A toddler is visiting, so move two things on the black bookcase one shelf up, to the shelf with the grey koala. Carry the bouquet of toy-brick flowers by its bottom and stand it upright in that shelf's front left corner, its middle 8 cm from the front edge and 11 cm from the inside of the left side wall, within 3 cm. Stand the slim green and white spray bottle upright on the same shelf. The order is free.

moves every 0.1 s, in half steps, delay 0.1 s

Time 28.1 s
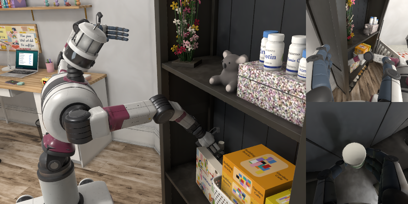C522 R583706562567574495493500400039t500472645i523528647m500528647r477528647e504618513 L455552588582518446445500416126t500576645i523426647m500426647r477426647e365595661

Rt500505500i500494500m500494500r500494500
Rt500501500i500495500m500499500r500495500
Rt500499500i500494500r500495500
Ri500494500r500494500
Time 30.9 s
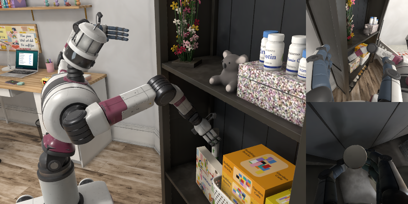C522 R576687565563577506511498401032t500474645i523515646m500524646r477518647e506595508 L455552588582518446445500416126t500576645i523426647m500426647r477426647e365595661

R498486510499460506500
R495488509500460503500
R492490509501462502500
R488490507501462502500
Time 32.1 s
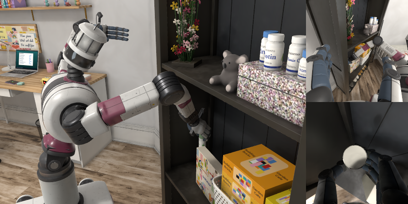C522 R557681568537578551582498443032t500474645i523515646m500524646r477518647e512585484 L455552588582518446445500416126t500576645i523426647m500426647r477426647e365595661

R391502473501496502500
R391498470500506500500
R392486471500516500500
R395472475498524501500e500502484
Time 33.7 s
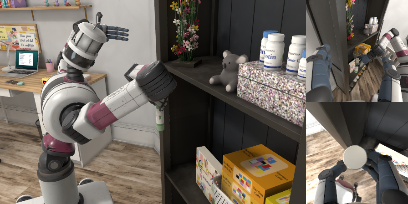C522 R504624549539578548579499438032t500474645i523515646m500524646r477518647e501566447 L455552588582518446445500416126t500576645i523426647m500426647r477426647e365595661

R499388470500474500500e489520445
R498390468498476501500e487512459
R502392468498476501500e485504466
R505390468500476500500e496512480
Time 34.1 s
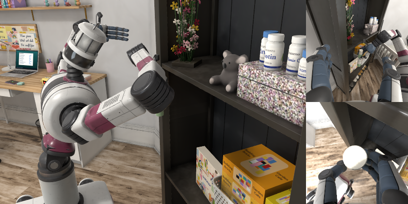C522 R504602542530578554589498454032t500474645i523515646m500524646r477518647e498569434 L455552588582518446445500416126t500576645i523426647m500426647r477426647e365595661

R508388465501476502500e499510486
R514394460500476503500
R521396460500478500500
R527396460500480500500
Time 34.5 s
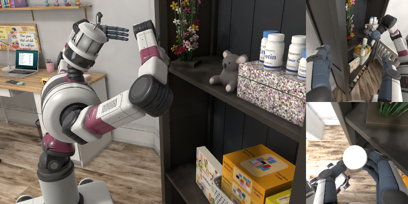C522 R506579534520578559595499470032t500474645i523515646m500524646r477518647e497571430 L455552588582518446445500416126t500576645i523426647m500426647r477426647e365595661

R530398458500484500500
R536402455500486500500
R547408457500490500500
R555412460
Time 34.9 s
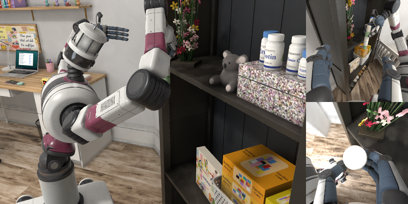C522 R513557525512578561598499482032t500474645i523515646m500524646r477518647e495567431 L455552588582518446445500416126t500576645i523426647m500426647r477426647e365595661

R569424465
R584440471500506500500
R600462478500512500500
R608482485502516499500
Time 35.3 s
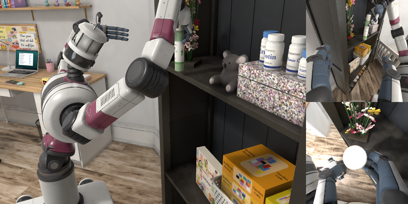C522 R528543517512578561598499481032t500474645i523515646m500524646r477518647e494561439 L455552588582518446445500416126t500576645i523426647m500426647r477426647e365595661

R609498489500520497500
R603508497499522498500
R584516515499518498500
R561522531499514498500
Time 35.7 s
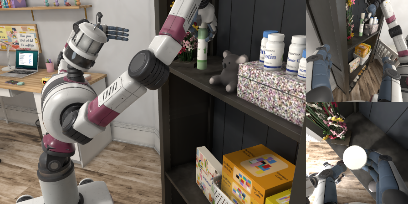C522 R550542515520578559595499469032t500474645i523515646m500524646r477518647e496558450 L455552588582518446445500416126t500576645i523426647m500426647r477426647e365595661

R537522537
R520518535
R509510521
hold
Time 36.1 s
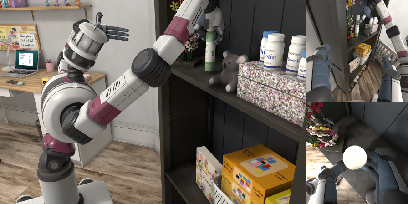C522 R557547522522578558594499465032t500474645i523515646m500524646r477518647e498558458 L455552588582518446445500416126t500576645i523426647m500426647r477426647e365595661

hold
hold
hold
R500502500
R498506501
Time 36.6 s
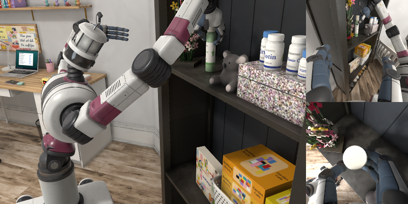C522 R557547523523578558594499465032t500474645i523515646m500524646r477518647e498558458 L455552588582518446445500416126t500576645i523426647m500426647r477426647e365595661

R497510500
R497510500
R500510500
R500510500
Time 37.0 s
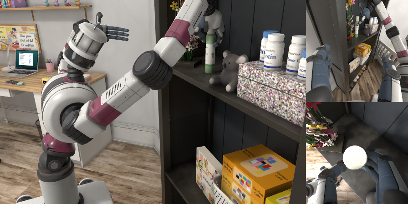C522 R557549523523578558594498465032t500474645i523515646m500524646r477518647e499560456 L455552588582518446445500416126t500576645i523426647m500426647r477426647e365595661

R500498500
hold
Ri500495499m500491498r500490497
hold
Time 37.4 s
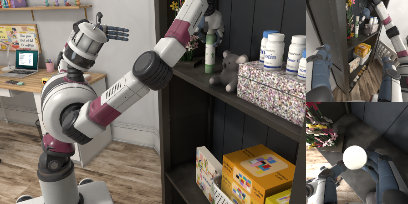C522 R557549523523578558594499465032t500474645i523515646m500524646r477518647e499560456 L455552588582518446445500416126t500576645i523426647m500426647r477426647e365595661

hold
hold
R501500502t500508498i500497499m500495499r500495498
R500500500t500501500i500499500m500499500r500499500
Rt500499500i500501500m500501500r500501500
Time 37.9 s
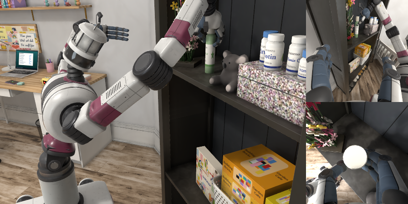C522 R557549523523578558594499465032t500474645i523515647m500524646r477518647e499560456 L455552588582518446445500416126t500576645i523426647m500426647r477426647e365595661

Rt500498500i500503500m500503500r500503500
Rt500497500i500504500m500504500r500504500
Rt500493500i500511500m500507500r500511500
Rt500488500i500520500m500511500r500516500
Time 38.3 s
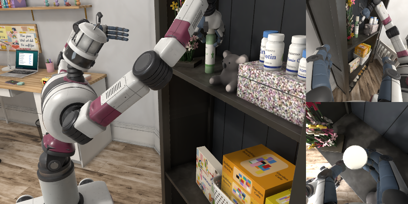C522 R557549523523578558594499465039t500471645i523519647m500528647r477522647e499560456 L455552588582518446445500416126t500576645i523426647m500426647r477426647e365595661

Rt500492500i500516500m500507500
hold
Rm500501500r500503500
hold
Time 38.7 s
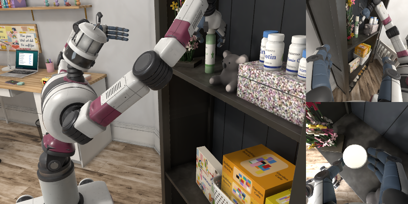C522 R557549523523578558594499465055t500463645i523536647m500535647r477536647e499560456 L455552588582518446445500416126t500576645i523426647m500426647r477426647e365595661

hold
R500496497t500493500i500507500m500508500r500507500
R497488490t500490500i500510500m500511500r500510500
R492476483
R487466474t500494500
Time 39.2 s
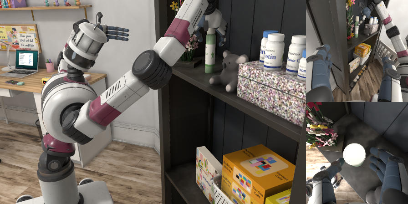C522 R557547521523578558594499465068t500457645i523542647m500543647r477543647e498559456 L455552588582518446445500416126t500576645i523426647m500426647r477426647e365595661

R482460468
R473458463
R460462463
R444472463
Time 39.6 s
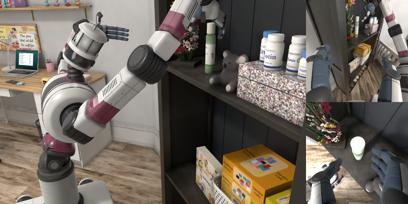C522 R552539514523578558594499465075t500453645i523545647m500546647r477546647e495555456 L455552588582518446445500416126t500576645i523426647m500426647r477426647e365595661

R438482468
R441488471
R451492478
R462494485500500500500
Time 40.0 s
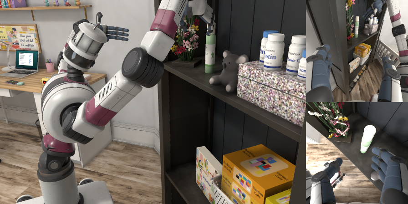C522 R539535508523578558594498465075t500453645i523545647m500546647r477546647e492554446 L455552588582518446445500416126t500576645i523426647m500426647r477426647e365595661

R474496490
hold
hold
hold
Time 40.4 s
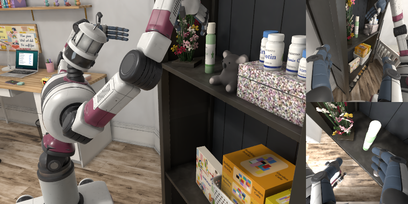C522 R535534506524578558593498464075t500453645i523545647m500546647r477546647e490555441 L455552588582518446445500416126t500576645i523426647m500426647r477426647e365595661

hold
hold
hold
hold
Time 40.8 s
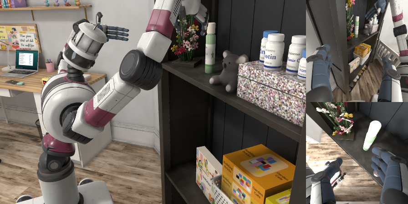C522 R535534506523578558594498465075t500453645i523545647m500546647r477546647e490555441 L455552588582518446445500416126t500576645i523426647m500426647r477426647e365595661

R500500500
hold
hold
hold
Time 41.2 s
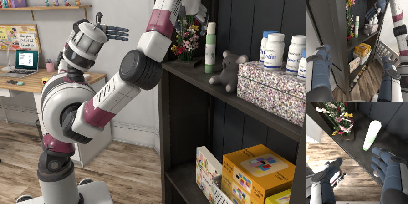C522 R535534506523578558594498465075t500453645i523545647m500546647r477546647e490555441 L455552588582518446445500416126t500576645i523426647m500426647r477426647e365595661

done
